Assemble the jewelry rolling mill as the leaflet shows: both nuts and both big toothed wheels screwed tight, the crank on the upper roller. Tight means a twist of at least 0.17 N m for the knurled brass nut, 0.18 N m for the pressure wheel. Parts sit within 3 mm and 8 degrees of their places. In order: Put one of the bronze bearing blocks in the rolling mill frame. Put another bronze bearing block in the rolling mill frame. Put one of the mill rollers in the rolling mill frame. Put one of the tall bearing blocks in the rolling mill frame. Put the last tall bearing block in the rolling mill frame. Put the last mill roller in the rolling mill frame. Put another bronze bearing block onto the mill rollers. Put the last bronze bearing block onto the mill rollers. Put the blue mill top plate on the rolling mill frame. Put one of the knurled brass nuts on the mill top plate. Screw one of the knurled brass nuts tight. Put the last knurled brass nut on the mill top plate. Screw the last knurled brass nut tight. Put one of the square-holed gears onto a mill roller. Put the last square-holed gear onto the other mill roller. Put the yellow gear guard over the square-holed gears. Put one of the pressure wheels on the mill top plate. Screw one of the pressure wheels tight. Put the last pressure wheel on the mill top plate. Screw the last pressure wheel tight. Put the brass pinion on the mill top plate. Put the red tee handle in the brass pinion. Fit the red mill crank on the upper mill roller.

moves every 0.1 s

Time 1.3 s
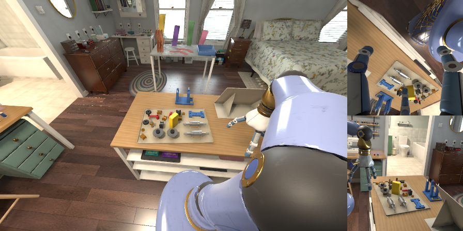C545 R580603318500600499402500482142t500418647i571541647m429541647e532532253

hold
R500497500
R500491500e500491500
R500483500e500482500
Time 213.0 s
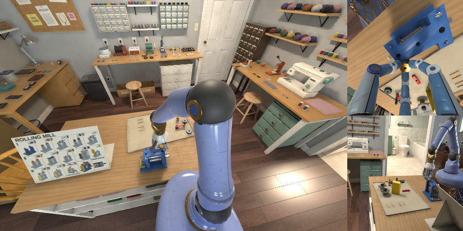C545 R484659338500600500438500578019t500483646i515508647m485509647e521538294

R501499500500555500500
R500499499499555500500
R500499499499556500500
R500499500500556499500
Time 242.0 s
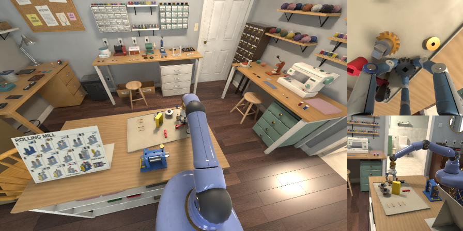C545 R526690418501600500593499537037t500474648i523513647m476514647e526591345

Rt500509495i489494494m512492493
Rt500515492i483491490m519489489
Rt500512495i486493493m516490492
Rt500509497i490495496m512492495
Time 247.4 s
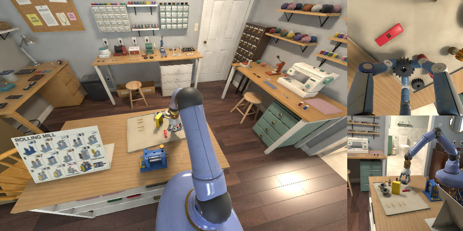C545 R505678389502600506574494567034t500472645i520511643m479513644e515562326

R518470542511480498500t500517493i479489489m521487489
R520479548513475496500t500516494i481490491m519488491
R521486550515473494500t500514495i483491492m517489492
R521492552515473492500t500513495i485491492m516490492
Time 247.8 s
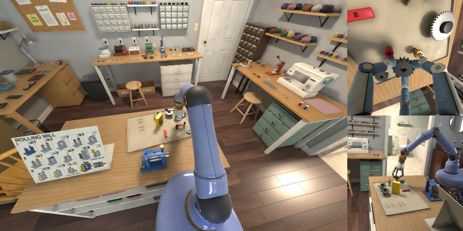C545 R513670411503597526544476586034t500471645i519511644m478512644e522562328

R522499553515474491500t500512496i486492494m515491493
R520506552514476490500t500511496i488493494m514493494
R519513549513479491500i489494495m513493494
R514518540510485493500t500510497i489494495m512493495
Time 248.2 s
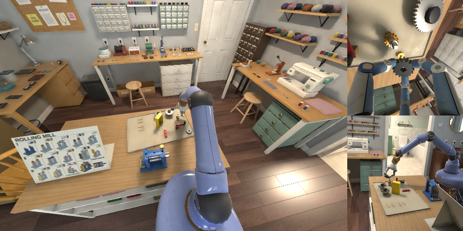C545 R522673433504590544510456589035t500471645i520511644m478512644e528572336

R509521527506491496500i490495496m511493495
R504516514503496498500t500509497m511494495
R501508505i491495496m510495496
Rt500508497i492496496m509495496
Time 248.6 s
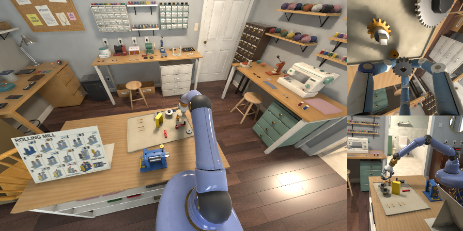C545 R523679438503588547503453588035t500471645i520511644m478512645e529580340

Ri492496497
R500500500501500500500t500507498i493496497m508495497
hold
hold
hold
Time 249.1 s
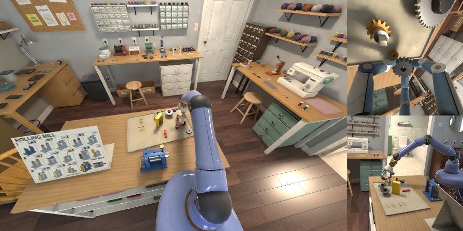C545 R523679439503588548503452588036t500471646i520511644m478512645e529580340

hold
hold
Ri493497497m507496497
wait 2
R501505503
R502511506499501500500
R502514508
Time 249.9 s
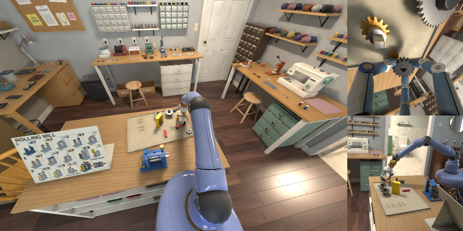C545 R524682440504588547504453588036t500471646i520511644m478512645e529583342

R501513507
R500507504i494497497
Rt500506498
Ri493495497m508495497
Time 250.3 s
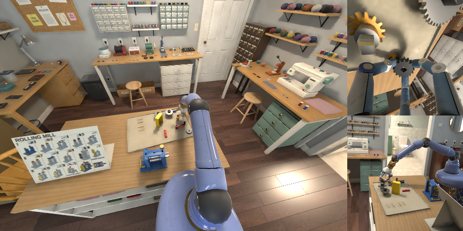C545 R524685442504588547504453588036t500472645i520512644m478513645e529587344

Rt500506498i492495497m508494497
R500501499t500507498i491494496m509494496
R499501493
R498501487t500506498i492495496
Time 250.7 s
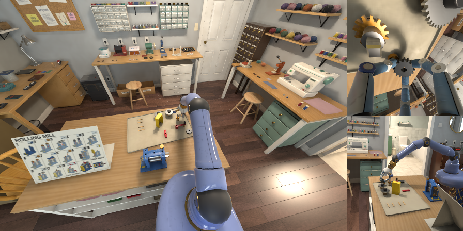C545 R523685440504588547504453588035t500473645i520512644m478514645e529586343

R497501483
R497501482
R498501482t500504499i493495497m508494497
R498501482
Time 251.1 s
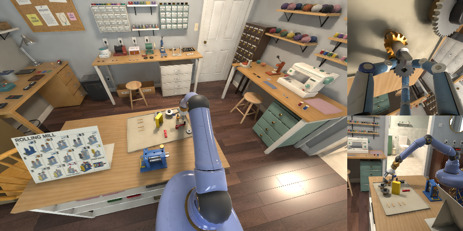C545 R523685433504588547504453588035t500473645i520512644m478514645e527579340

R497501483i492494496m509493496
R497501484
R499501490
R500501496t500503499i493495497m508493496
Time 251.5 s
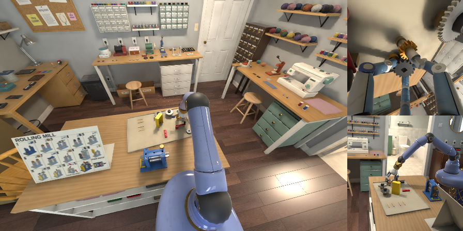C545 R522685428504588547504453588035t500473645i520512644m478514645e525575338

R500501499
hold
hold
R499487499t500505499i491494496m510493496
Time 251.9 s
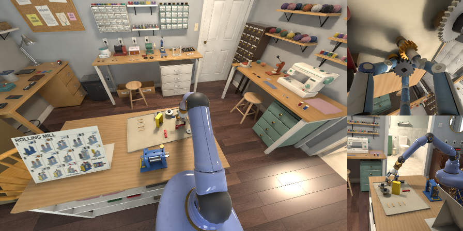C545 R522685427504588547504453588036t500472645i520512644m477513645e525575338

R498474496499498499500
R495464490496494497500t500507498m509495496
R492464482493491496500i492497497
R488472473491488495500i493497498m508496497
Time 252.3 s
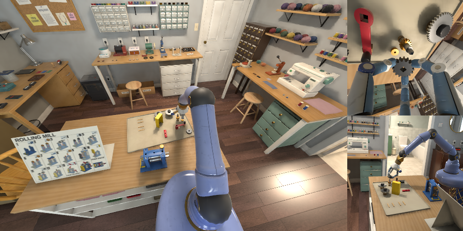C545 R519671421504591541493459591036t500470646i520511644m478512645e527566332

R485482467490485495500t500506498m507496497
R484492466489484495500i494497497
R485499466489484496500t500505498m506496497
R485504467489484496500i495498498m505497498
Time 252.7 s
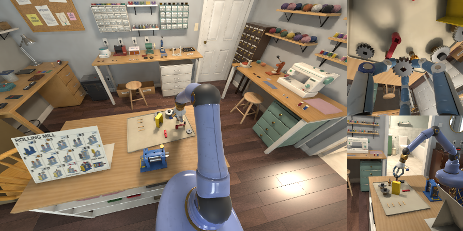C545 R513668406502596528469474592036t500470646i520511644m478512645e528559326

R485508467488484497500
R485513468489484498500t500506498i493497497m508496497
R486518468489483498500t500507498i492496497
R486523469490484499500m509495497
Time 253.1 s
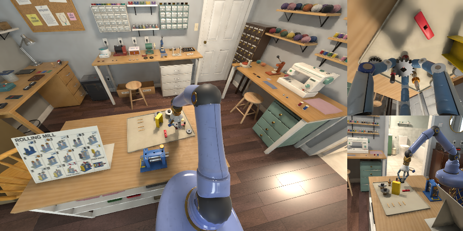C545 R506675392501599513447490584036t500471645i520511644m478513645e529559326

R487528471491486500500
R490531479493490500500
R494530487495494500500t500506498i493496497m508495497
R497523494498497500500t500505498i494497497m507495497
